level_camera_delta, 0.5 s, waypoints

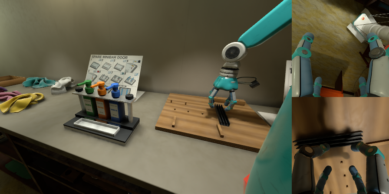R 323 228 450, 0 100 1, -97 0 -25, 60, tips 0 -37 123, 37 0 123, 0 36 123, -37 0 123. L -403 -106 -118, 0 100 0, 70 0 71, 126, tips 0 73 123, 73 0 123, 0 -73 123, -73 0 123. Base. Head -46 23. Camera 1111, 0 39 92, 100 0 0

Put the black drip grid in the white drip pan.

R537499524500486500500t500500500i500500500m500500500r500500500 L500500500 B500500500 E501500
